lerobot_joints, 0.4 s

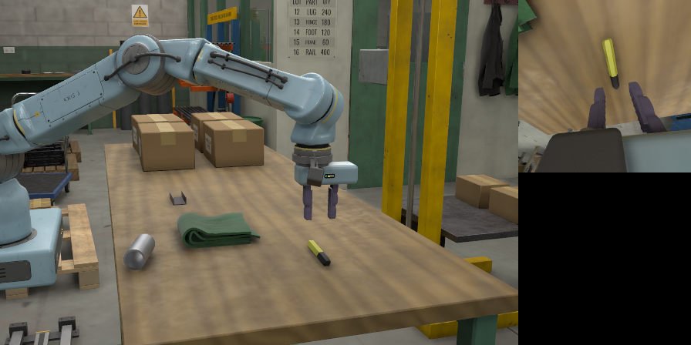R joints 25 57 -18 52 -10 87 -149, 638 -357 84, 0 -1 -100, 100 -9 0, 32. Torso joints 496. Base. Camera 285 -1262 369, 27 94 -21, 96 -27 0
{"j1.pos": 24.5, "j2.pos": 57.3, "j3.pos": -18.1, "j4.pos": 51.7, "j5.pos": -9.8, "j6.pos": 86.7, "j7.pos": -149.1, "grip.pos": 45, "t1.pos": 495.8, "forward.pos": 0.0, "left.pos": 0.0, "turn_left.pos": 0.0}

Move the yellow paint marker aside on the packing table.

{"j1.pos": 24.7, "j2.pos": 59.3, "j3.pos": -16.8, "j4.pos": 54.3, "j5.pos": -7.9, "j6.pos": 80.5, "j7.pos": -148.2, "grip.pos": 45, "t1.pos": 495.7, "forward.pos": 0.0, "left.pos": -0.3, "turn_left.pos": 0.0}
